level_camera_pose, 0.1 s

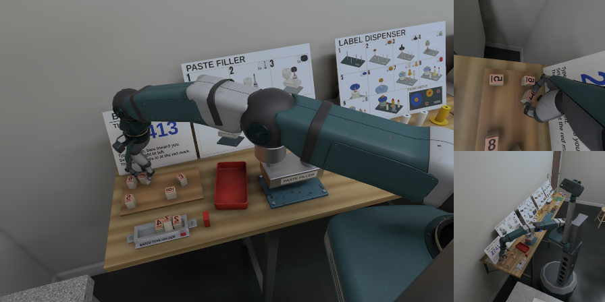R -258 539 518, 42 87 -24, -76 48 43, 0, tips 19 54 116, 24 88 99, 5 41 64. Camera 576, -5 66 75, 100 7 0
R435635380542587476424548543000t500500500i500500500m500500500

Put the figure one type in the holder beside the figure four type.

R436627378545587481421549536000t502511493i500495500
